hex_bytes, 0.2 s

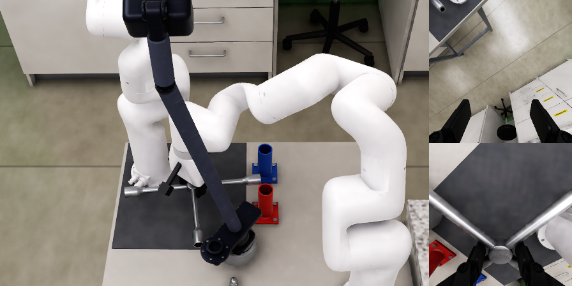R -122 1352 1005, -1 100 3, -78 -3 63, 49. L -187 1068 1503, 0 100 0, -79 0 62, 89. Camera 1437, -4 76 64, 100 5 0

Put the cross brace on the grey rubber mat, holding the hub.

7FA82C94A82881D7D18EF800800800800800800000
